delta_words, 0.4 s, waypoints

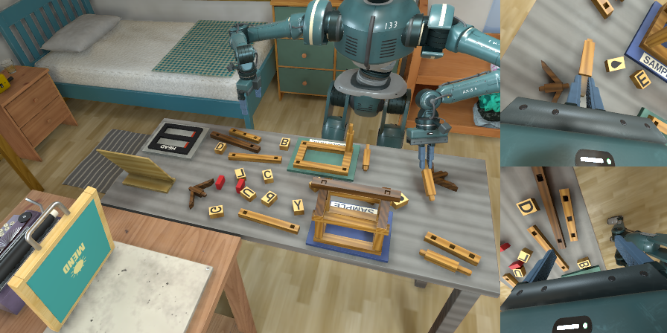R -94 839 1190, 0 100 0, 45 0 89, 110. L 463 896 838, -1 87 -49, -100 0 1, 11. Base. Camera 1001, -8 70 70, 99 12 0

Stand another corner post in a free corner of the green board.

R up 1 tipaway 0 L left 106 up 37 away 44 tipaway 18 ccw 20 tipleft 3 close 11
